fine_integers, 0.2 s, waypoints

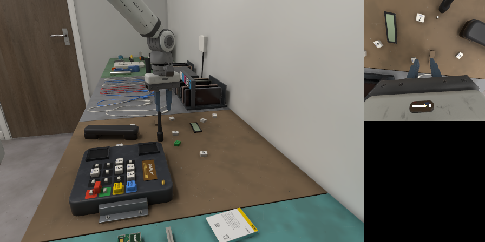R 639 208 59, 0 0 -100, -100 2 0, 28. Base. Camera 370 -506 339, 39 83 -40, 90 -43 0
63854,20809,5916,21960,-22399,-14,2801,0,0,0

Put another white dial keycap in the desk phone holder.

66860,21860,4584,22337,-22195,-1,2801,16,0,0
